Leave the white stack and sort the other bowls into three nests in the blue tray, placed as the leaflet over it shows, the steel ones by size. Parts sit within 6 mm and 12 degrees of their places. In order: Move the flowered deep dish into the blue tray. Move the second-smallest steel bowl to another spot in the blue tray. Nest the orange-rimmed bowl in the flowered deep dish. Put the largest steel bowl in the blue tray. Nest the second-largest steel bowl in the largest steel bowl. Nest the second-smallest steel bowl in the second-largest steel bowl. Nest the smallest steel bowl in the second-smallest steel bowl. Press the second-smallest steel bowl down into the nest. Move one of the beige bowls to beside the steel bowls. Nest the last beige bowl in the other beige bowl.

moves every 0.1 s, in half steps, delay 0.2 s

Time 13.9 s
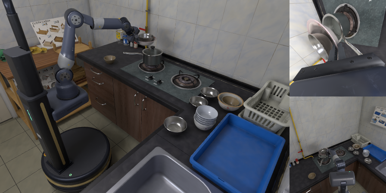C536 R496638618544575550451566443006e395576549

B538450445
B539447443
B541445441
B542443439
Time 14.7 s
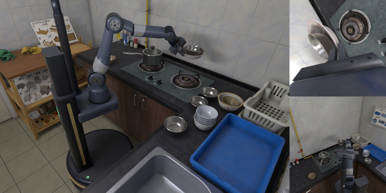C536 R577638560558575533435566463006e457576529

B537450446
B534454451
B532459456
B528464461
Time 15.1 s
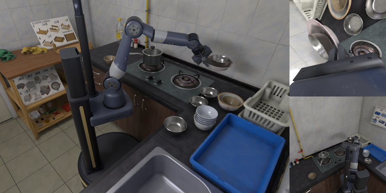C536 R608638521562575523430566474006e486576511

B523470467
B519476474
B514483481
B509490488
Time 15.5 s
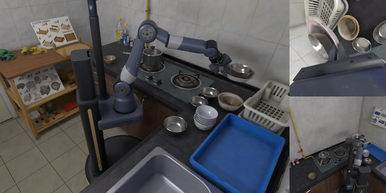C536 R626638493564575515427566483006e504576495

hold
hold
hold
hold
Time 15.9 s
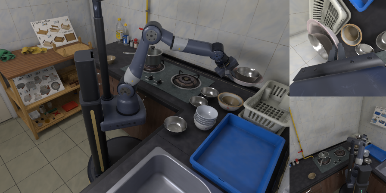C536 R630638486565575513427566485006e509576490

hold
R498502469500496498500
R499510436500492498500
R502522411501490496500
